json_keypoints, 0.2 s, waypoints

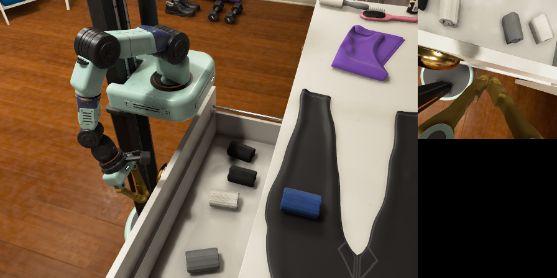R 67 -262 155, 44 0 -90, 0 -100 0, 0. Camera 427 -748 932, -23 67 -70, 95 32 -1
{"arm": {"points": [13.7, -262.0, 262.8, 67.1, -251.5, 155.4, 67.1, -271.5, 155.3]}}

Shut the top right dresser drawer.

{"arm": {"points": [14.4, -261.2, 258.1, 66.9, -251.3, 150.2, 66.9, -271.3, 150.3]}}
